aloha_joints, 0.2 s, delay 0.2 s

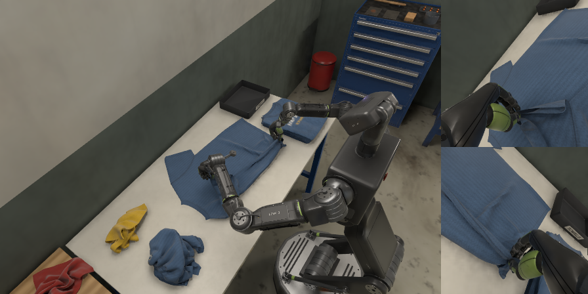R joints 46 49 -51 99 53 -82 37, 483 -264 57, -33 -1 -94, 94 4 -33, 2, tips 15 41 122, 21 58 124, 4 60 125, -12 56 122, -28 58 109. L joints 60 33 -57 78 53 -68 17, 611 185 95, -9 3 -100, -94 32 9, 0, tips 15 -42 123, 21 -56 125, 4 -54 125, -12 -51 122, -28 -53 110. Torso joints 437. Base. Camera -40 863 1294, 45 -52 -73, -80 -60 -6
[1.048, 0.582, -0.999, 1.355, 0.928, -1.183, 0.304, 0.00, 0.015, -0.042, 0.123, 0.021, -0.056, 0.125, 0.004, -0.054, 0.125, -0.012, -0.051, 0.122, -0.028, -0.053, 0.110, 0.803, 0.855, -0.888, 1.727, 0.922, -1.435, 0.639, 0.03, 0.015, 0.041, 0.122, 0.021, 0.058, 0.124, 0.004, 0.060, 0.125, -0.012, 0.056, 0.122, -0.028, 0.058, 0.109, 0.437, 0.000, 0.000, 0.000]

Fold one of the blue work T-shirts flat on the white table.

[1.053, 0.506, -1.005, 1.170, 0.961, -1.092, 0.153, 0.00, 0.016, -0.048, 0.121, 0.020, -0.050, 0.123, 0.004, -0.053, 0.124, -0.012, -0.051, 0.122, -0.027, -0.053, 0.109, 0.831, 0.803, -0.900, 1.624, 0.941, -1.456, 0.604, 0.00, 0.016, 0.044, 0.121, 0.021, 0.055, 0.123, 0.004, 0.059, 0.124, -0.013, 0.056, 0.122, -0.027, 0.058, 0.109, 0.437, 0.000, 0.000, 0.000]
